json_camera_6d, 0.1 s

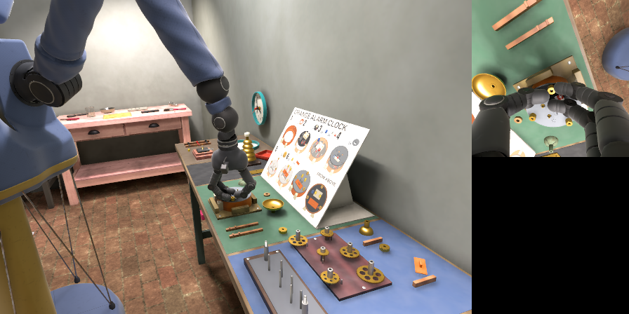R -7 129 970, 9 90 42, -97 -2 24, 1, tips 0 -13 159, 15 15 161, -15 6 158. Base. Camera 1281, -6 -95 -32
{"arm": {"position": [-0.007, 0.129, 0.970], "rotation": [-0.226, 0.433, -0.873, -0.970, -0.016, 0.243], "gripper": 0.001, "thumb": [0.000, -0.013, 0.159], "index": [0.015, 0.015, 0.161], "middle": [-0.015, 0.006, 0.158]}, "base": [0.000, 0.000, 0.000]}

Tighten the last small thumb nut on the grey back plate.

{"arm": {"position": [-0.004, 0.130, 0.968], "rotation": [-0.603, 0.383, -0.699, -0.793, -0.193, 0.578], "gripper": 0.000, "thumb": [0.000, -0.007, 0.155], "index": [0.015, 0.007, 0.157], "middle": [-0.015, 0.005, 0.158]}, "base": [0.000, 0.000, 0.000]}
